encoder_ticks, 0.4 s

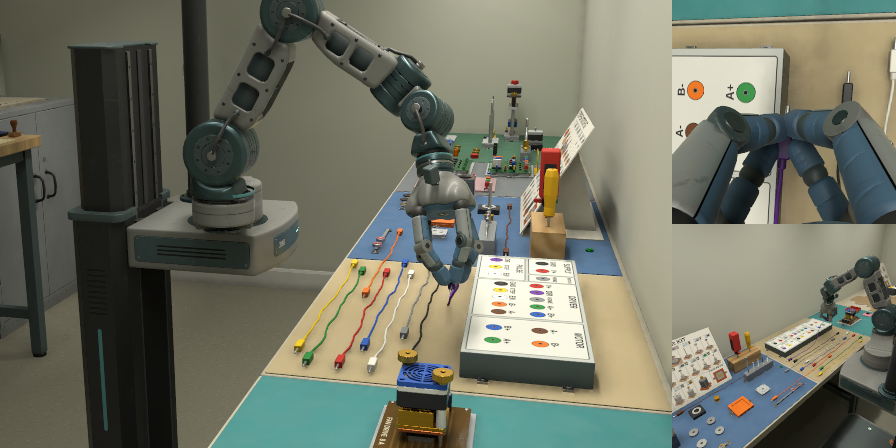R joints 73 -77 21 112 32 31 -152, 522 -284 130, 22 -44 -87, -66 59 -46, 5, tips 0 -6 157, 11 0 158, 0 17 155, -18 0 155. Torso joints 557. Base. Camera 617 -1551 525, -21 95 -24, 98 22 1
2873,1173,2285,3320,2410,2404,317,5,0,-6,157,11,0,158,0,17,155,-18,0,155,557,0,0,2048

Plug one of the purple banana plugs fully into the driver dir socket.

2869,1161,2281,3315,2354,2390,544,0,0,13,145,-19,0,137,0,-5,142,4,0,142,557,0,0,2048
